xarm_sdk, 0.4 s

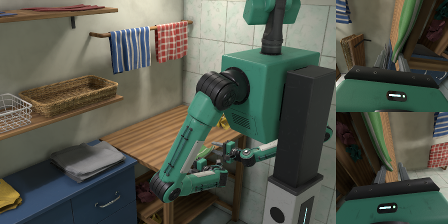R 441 -135 36, 98 17 -7, 7 0 100, 37. L 404 103 35, 98 17 -8, -8 -2 -100, 38. Base. Camera -669 1011 894, 74 -55 -38, -60 -80 0
right.set_servo_cartesian([441.2, -135.0, 36.1, 94.3, -0.5, 99.8])
right.set_gripper_position(283)
left.set_servo_cartesian([404.1, 103.5, 34.5, -94.5, -0.1, -79.9])
left.set_gripper_position(293)
base.move(0.0, 0.0, 0.0)

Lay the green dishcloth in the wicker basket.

right.set_servo_cartesian([461.8, -131.2, 36.3, 95.7, -0.7, 99.8])
left.set_servo_cartesian([428.1, 108.3, 34.3, -95.8, -0.1, -79.9])
left.set_gripper_position(270)
base.move(0.0, 0.2, 0.0)
